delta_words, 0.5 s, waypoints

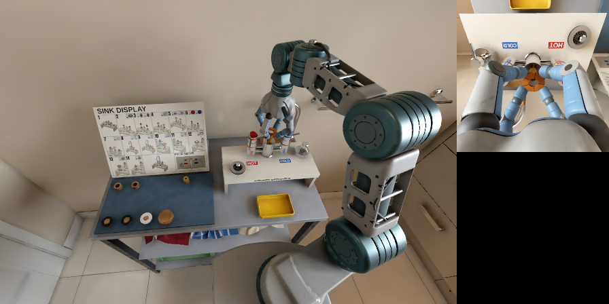R 155 488 508, 0 100 0, -76 0 65, 37, tips 0 -27 157, 28 0 157, 0 29 157, -28 0 157. Base. Head -5 50. Camera 726, 0 77 64, 100 0 0

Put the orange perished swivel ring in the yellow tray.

R right 1 up 7 near 50 cw 19 close 15t500508497i486500495m500486494r512500495 B500500500
